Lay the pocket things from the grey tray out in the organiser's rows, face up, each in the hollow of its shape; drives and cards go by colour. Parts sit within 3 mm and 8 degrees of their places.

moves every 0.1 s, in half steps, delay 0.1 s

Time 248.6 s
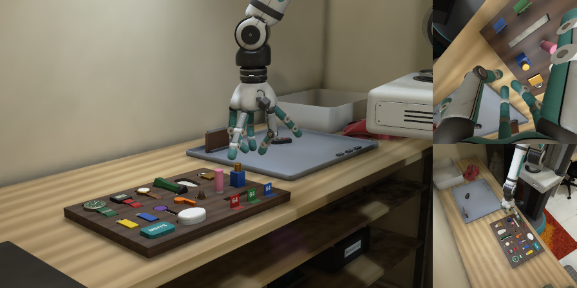C514 R521574544503600503430500571024t500480647i613463629m512516646r488516647l388464630e577431524

R473488624499498502500
R475492624499498502500
R474496626499498504500
R472500626
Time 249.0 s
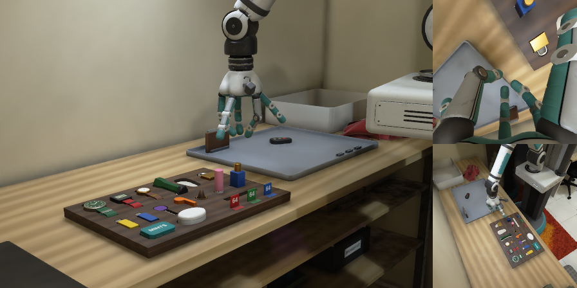C514 R515571571501600501429500571024t500480647i613463629m512516646r488516647l388464630e575434535

R473504624499500502500
R473504624499500502500
R473506624
R474508622502498501500
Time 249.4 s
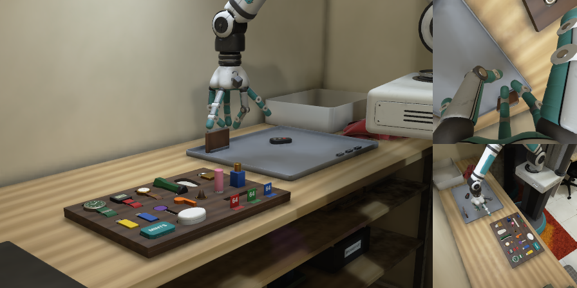C514 R509571598500600499429501570024t500480647i613463629m512516646r488516647l388464630e570442549

R475512616
R478514608
R481516591
R486516569
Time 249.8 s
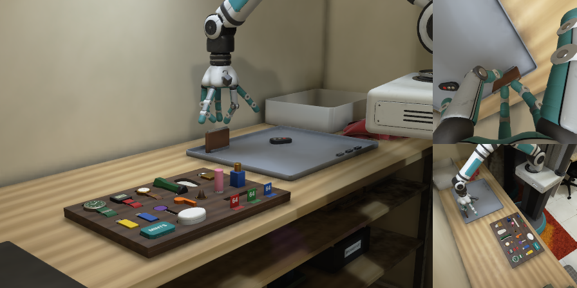C514 R503574622500600500428501570024t500480647i613463629m512516646r488516647l388464630e566455562

R491518541
R495518522
R499512508
hold
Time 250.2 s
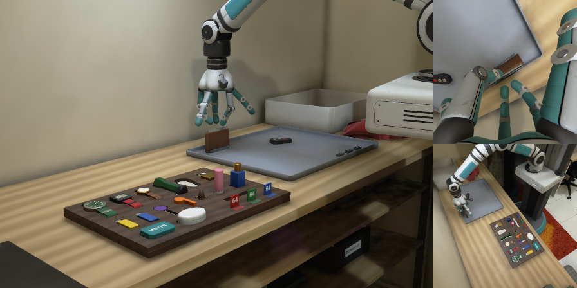C514 R501577630500600500428500570024t500480647i613463629m512516646r488516647l388464630e563464568

R503500499500498500500
hold
hold
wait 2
R501502498
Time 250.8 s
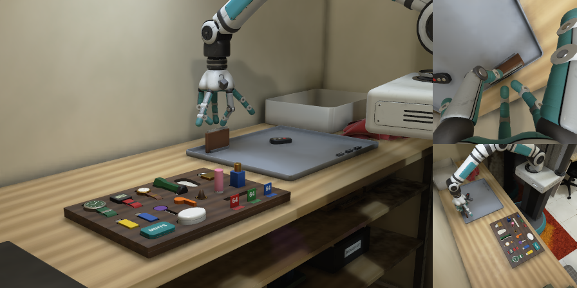C514 R501577631500600500428500569024t500480647i613463629m512516646r488516647l388464630e563464568

hold
R501500498
hold
R503500499
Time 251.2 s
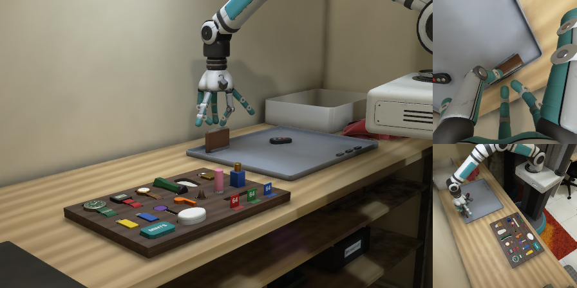C514 R501577630500600500428500569024t500480647i613463629m512516646r488516647l388464630e563464568

hold
R503504499
R503508499
R503512499
R502512501
